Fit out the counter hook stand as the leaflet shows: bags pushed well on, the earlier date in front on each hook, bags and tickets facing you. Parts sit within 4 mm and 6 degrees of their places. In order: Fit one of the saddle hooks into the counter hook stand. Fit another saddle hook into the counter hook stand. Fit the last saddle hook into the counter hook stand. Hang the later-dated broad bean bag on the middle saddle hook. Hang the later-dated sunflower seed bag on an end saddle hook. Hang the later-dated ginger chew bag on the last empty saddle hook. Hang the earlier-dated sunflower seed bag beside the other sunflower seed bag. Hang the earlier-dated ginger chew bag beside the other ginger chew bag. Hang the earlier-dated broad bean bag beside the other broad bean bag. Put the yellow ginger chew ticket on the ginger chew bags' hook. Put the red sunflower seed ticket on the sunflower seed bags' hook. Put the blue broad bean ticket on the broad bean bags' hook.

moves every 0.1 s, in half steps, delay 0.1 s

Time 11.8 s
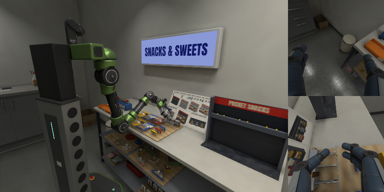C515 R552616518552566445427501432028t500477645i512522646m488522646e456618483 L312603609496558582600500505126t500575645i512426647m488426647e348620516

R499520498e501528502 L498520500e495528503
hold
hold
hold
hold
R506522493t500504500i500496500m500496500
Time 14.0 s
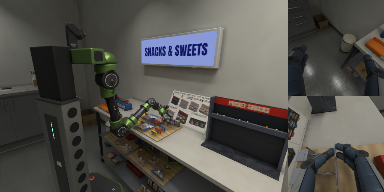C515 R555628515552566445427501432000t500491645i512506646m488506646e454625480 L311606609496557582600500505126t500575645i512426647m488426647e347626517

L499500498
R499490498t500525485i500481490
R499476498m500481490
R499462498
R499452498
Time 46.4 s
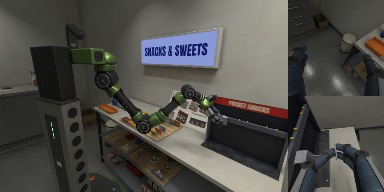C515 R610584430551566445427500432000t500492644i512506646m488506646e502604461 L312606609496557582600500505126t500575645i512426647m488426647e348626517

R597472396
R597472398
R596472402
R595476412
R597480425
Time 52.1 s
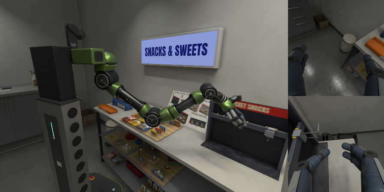C515 R625581414547566442425495434027t500477645i512522647m488522646e516588451 L312606609495557582600500505126t500575645i512426647m488426647e347626517

R401514603502498499500
R402516606503498497500
R404516606
R402516606502500499500
R404514606502500499500
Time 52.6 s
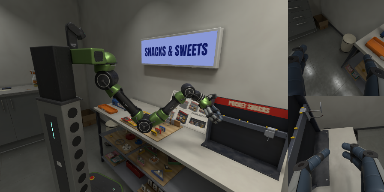C515 R605584435549566443426498433027t500477645i512522647m488522646e503604462 L312606609495557582600500505126t500575645i512426647m488426647e348626517

R402516608503498497500
R404516608
R406518607
R408518609500500498500
R411522610502500499500
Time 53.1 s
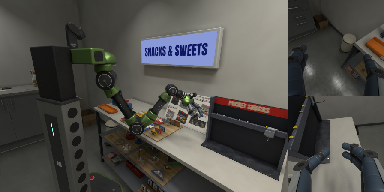C515 R586588458551566445427500432027t500477645i512522647m488522646e488614472 L312606609495557582600500505126t500575645i512426647m488426647e348626517

R415524613
R417526614
R421528615500500498500
R423528615
R425530615
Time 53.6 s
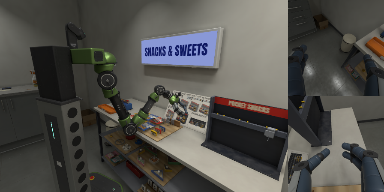C515 R569593482552565445427502432027t500477645i512522647m488522646e474620480 L312606609495557582600500505126t500575645i512426647m488426647e348626517

R426530618
R426532618
R428532618
R428534618
R428532616
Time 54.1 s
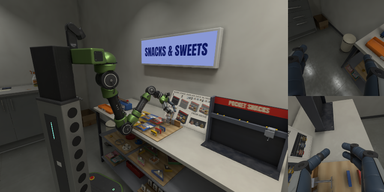C515 R554600506553565445427502432027t500477645i512522647m488522646e463622485 L311606609495557582600500505126t500575645i512426647m488426647e348626517

R432534611
R438538602
R455548575
R476558548
R499572512
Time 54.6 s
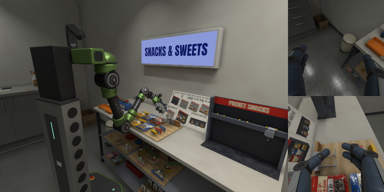C515 R542608527553565445427502432027t500477645i512522647m488522646e458622490 L311606609496558582600500505126t500575645i512426647m488426647e348626517

R513576489
R514560483
hold
R503512495
hold
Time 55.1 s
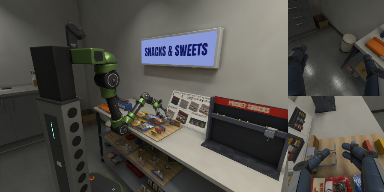C515 R544620526552565445427502432027t500477645i512522647m488522646e454624485 L311606609496557582600500505126t500575645i512426647m488426647e348626517

hold
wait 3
R502500499
hold
hold
hold
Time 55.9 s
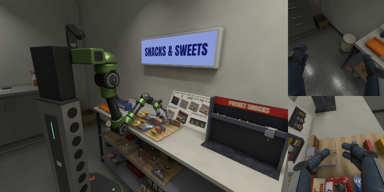C515 R544620526552565445427502432027t500477645i512522647m488522646e454624485 L311606609496557582600500505126t500575645i512426647m488426647e348626517

hold
R506520493t500505500i500495500m500496500
R513540487502500500500
R520550478t500505500i500495500m500496500
R523544475t500505500i500495500m500496500
R517528481t500505500i500495500m500496500
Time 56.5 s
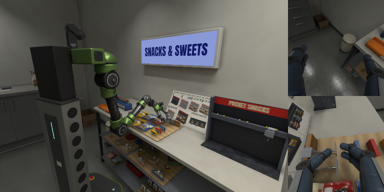C515 R546626524552566446427502432018t500482645i512517647m488518646e453624483 L311606609496558582600500505126t500575645i512426647m488426647e348626517

Rt500505500i500495500m500496500
Rt500505500i500495500m500496500
Rt500505500i500495500m500496500
R499500498t500505500i500495500m500496500
Rt500505500i500495500m500496500
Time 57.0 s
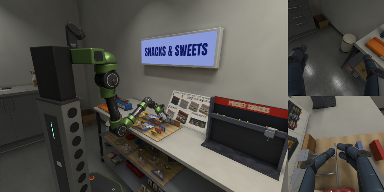C515 R548628523552566446427502432004t500490646i512510647m488512646e453625481 L311606609496557582600500505126t500575645i512426647m488426647e348626517

Rt500499500i500495500m500496500
Ri500499499m500496500
Rt500499499i500500499m500496500
Rt500502499i500498499m500501500
Rt500513494i500490496m500493496
Rt500522488i500482491m500485492
Rt500528483i500476488m500479489
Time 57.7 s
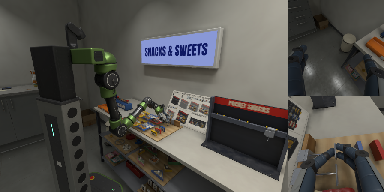C515 R548629523552566446427502432000t500491645i512506646m488507646e453625481 L311606609496557582600500505126t500575645i512426647m488426647e348626517

Ri500477488m500480490
R499490498
R499476498m500481490
R499462498
R499452498
